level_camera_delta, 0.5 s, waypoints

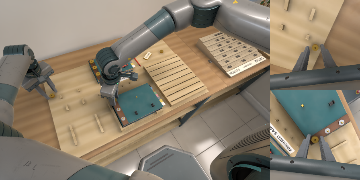R -61 618 334, 0 100 0, -24 0 -97, 31. L -381 655 379, 0 100 0, -53 0 -85, 38. Base. Camera 695, 5 84 53, 100 -6 0

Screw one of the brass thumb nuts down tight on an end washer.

R500500500500350500500 L500499500 B500500500
